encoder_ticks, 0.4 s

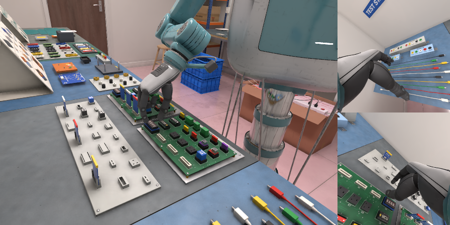R joints -6 36 -23 125 -8 -87 71, 358 -304 81, 3 -2 -100, 81 -59 4, 13, tips 15 27 124, 15 67 126, 7 43 71. L joints 71 32 -64 114 42 -98 67, 491 113 307, 0 0 -100, -100 0 0, 96, tips 15 12 123, 21 -106 124, 4 -106 125. Torso joints 427. Base. Camera 801 -82 356, -82 -33 -47, -40 91 5
1984,2454,1791,3474,1954,1058,2851,13,15,27,124,15,67,126,7,43,71,2857,2408,1323,3340,2526,937,2806,96,15,12,123,21,-106,124,4,-106,125,427,0,0,2048

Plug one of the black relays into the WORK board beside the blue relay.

1832,2609,1958,3447,2085,1231,2874,13,15,27,124,15,67,126,6,43,74,2857,2407,1322,3340,2526,937,2806,96,15,12,123,21,-106,124,4,-106,125,427,0,0,2048
